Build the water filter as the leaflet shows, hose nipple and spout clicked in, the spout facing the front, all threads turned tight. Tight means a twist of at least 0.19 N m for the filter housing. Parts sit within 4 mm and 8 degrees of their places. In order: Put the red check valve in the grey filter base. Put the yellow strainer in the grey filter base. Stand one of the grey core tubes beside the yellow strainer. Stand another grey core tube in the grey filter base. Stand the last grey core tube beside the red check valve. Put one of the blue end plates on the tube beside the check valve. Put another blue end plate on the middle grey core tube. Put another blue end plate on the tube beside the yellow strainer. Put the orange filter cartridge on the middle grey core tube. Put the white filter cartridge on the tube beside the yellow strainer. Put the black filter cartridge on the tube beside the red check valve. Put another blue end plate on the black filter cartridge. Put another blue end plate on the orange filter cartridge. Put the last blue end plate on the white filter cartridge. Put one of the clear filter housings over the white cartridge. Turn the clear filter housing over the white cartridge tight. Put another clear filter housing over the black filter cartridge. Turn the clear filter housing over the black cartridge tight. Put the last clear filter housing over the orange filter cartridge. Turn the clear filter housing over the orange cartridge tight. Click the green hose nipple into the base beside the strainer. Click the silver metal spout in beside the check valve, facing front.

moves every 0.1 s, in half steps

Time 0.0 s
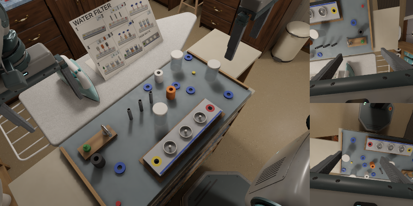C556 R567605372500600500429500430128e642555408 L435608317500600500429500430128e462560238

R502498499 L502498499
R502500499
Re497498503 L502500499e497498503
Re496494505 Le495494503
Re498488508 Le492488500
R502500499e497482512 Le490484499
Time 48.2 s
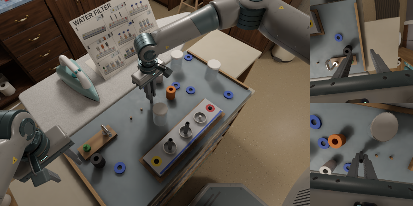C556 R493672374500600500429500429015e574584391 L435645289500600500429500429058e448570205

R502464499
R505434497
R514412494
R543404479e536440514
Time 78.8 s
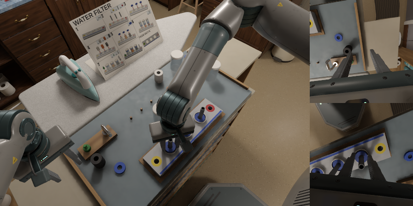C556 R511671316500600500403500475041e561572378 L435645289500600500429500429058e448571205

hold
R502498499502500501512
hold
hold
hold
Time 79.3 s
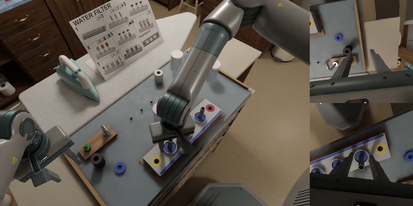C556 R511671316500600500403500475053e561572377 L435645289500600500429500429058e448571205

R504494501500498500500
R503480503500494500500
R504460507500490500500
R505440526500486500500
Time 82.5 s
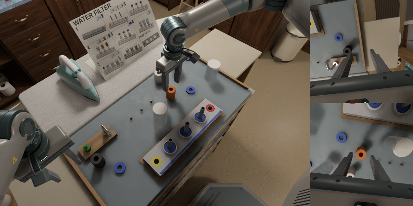C556 R515664381500600500429500430058e595576402 L435645289500600500429500429058e448571205

R504536501e492520500
R504556501e488530499
R504564501
R502558501
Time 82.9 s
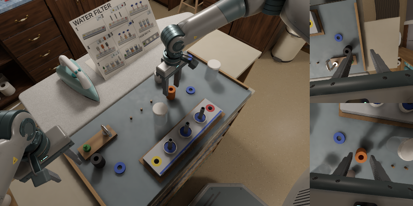C556 R515672381500600500429500429058e594579402 L435645289500600500429500429058e448571205

R502544501
R502528501
hold
R504506499
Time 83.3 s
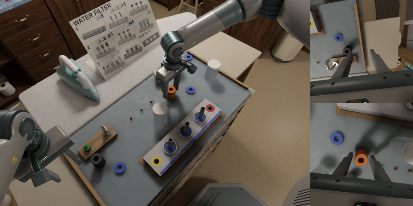C556 R514677381500600500429500430058e593583402 L435645289500600500429500429058e448571205

hold
hold
R502498501500500500476
hold
hold
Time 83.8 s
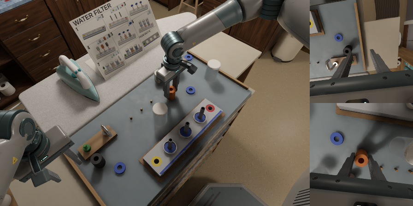C556 R515677381500600500429500430039e593583402 L435645289500600500429500429058e448571205

hold
hold
R504498499
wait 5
R504498501
hold
hold
R504482495
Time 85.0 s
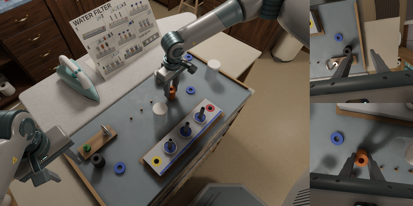C556 R515677381500600500429500430039e594583402 L435645289500600500429500429058e448571205

R506464487
R509442467
R516428444
R522420423
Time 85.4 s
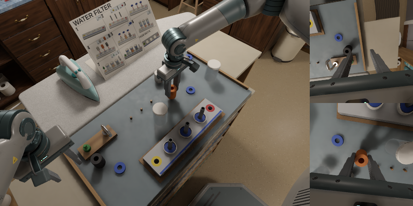C556 R515672379500600500429500430039e594579402 L435645290500600500429500429058e448571205

R523416409
R526418399500500500500e490440485
R528420394
R528424392
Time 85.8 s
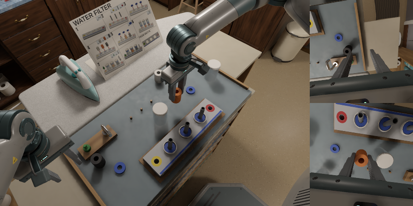C556 R519657363499600501429500430039e594569400 L435645289500600500429500429058e448571205

R529428388
R530436384
R530444384e466452467
R528464392e463462469
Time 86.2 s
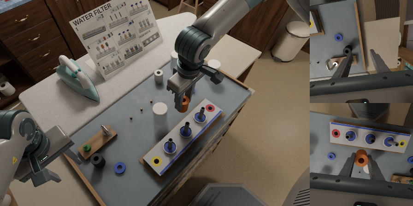C556 R524647345500600501429500430039e590561395 L435645289500600500429500429058e448571205

R526486406
R519506431
R513518460
R507518481
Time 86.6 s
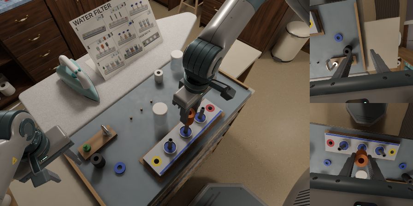C556 R527646332500600501429500430039e584558391 L435645289500600500429500429058e448571205

hold
hold
hold
hold
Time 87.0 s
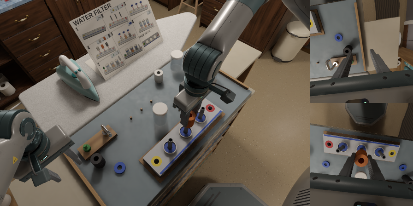C556 R527648332500600500429500430039e584559391 L435645290500600500429500429058e448571205

R504500499
R504504499
R504508501
R502512501
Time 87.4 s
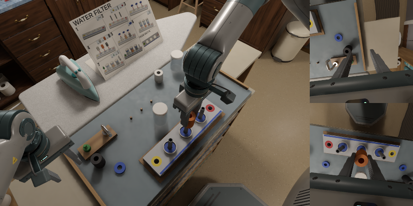C556 R527649332500600500429500430039e583559392 L435645289500600500429500429058e448571205

R502516501
R502522499
R504536499
R504550499
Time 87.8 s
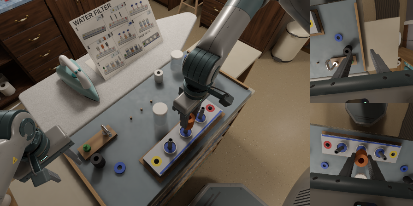C556 R527651332500600500429500430039e583562392 L435645289500600500429500429058e448571205

R504560501e487538503
R502562501e485540502
R502556501e485536500
R502546499
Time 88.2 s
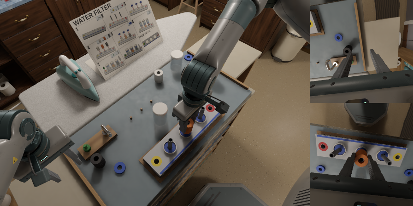C556 R527662332500600500429500430039e580568392 L435645289500600500429500429058e448571205

R504532499
R504518499
R502508499
hold
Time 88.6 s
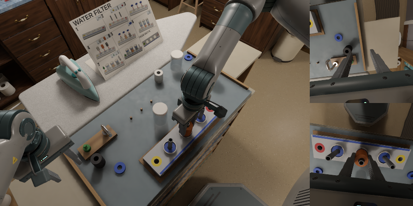C556 R527666332500600500429500430039e580570392 L435645289500600500429500429058e448571205

R502500501
hold
hold
hold
R504498499500500500512
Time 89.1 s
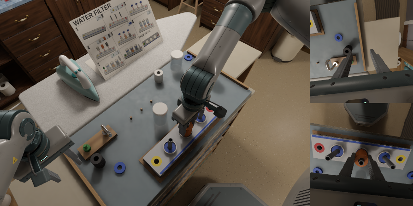C556 R527666332500600500429500430039e580571392 L435645289500600500429500429058e448571205

hold
hold
hold
R502496501
R502480501
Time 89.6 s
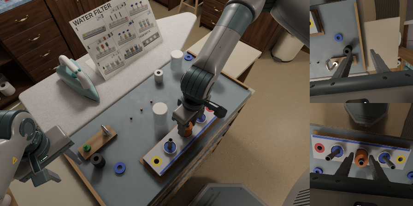C556 R527666332500600500429500430051e580570392 L435645289500600500429500429058e448571205

R502456501
R501426502
R499408512
R489418547e535458508
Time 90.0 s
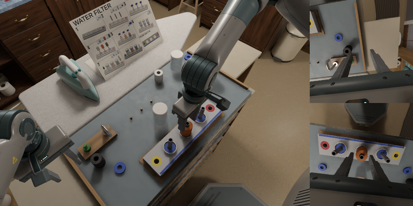C556 R527655333500600500429500430051e582565392 L435645289500600500429500429058e448571205

R476442587500500500507e545478519
R465470619e545502525
R460490634e544518529
R459502640e531526523
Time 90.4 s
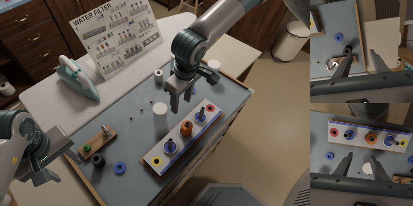C556 R520650350500600500429500430058e589563396 L435645290500600500429500429058e448571205

R459508640
R457512638
R459516638
R459520640
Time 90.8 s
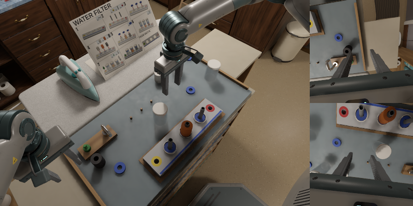C556 R513652372500600499429500430058e592568399 L435645289500600500429500429058e448571205

R459524638
R459528638e480540498
R458532634e471538492
R464534623
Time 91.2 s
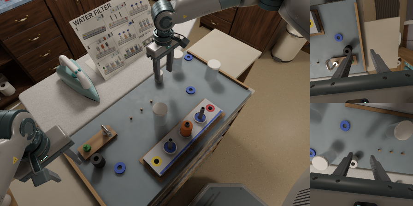C556 R506657393500600499429500430058e590574399 L435645290500600500429500429058e448571205

R469536603
R479536575
R486532548
R493522525
